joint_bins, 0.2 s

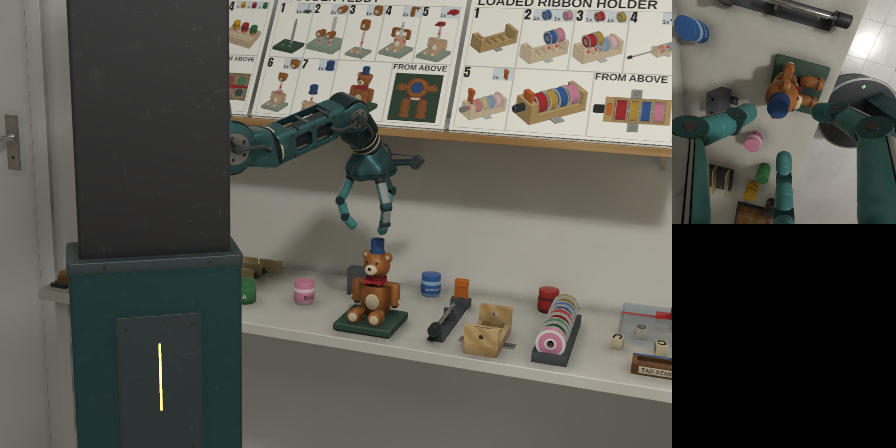R joints 69 20 87 12 -62 162, 278 -461 213, 5 -9 -99, -60 80 -10, 64, tips 0 -40 153, 35 20 153, -35 20 153. Torso joints 832. Base. Camera -1352 99 641, 93 -28 -24, -28 -96 2

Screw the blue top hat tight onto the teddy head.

130 85 177 132 153 125 111 128 128 128 128 128 128 128 128 128 128 128 128 128
